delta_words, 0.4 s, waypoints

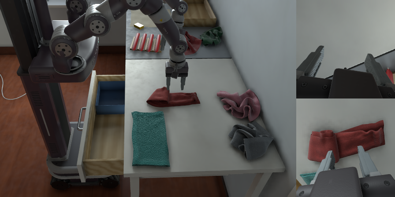R 141 801 962, 2 100 0, 100 -2 0, 53. L 138 779 1224, -14 95 -27, -85 3 52, 94. Base. Camera 1015, 1 67 74, 100 -2 0

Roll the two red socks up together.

R left 36 up 16 near 2 tipright 3 L right 0 close 1
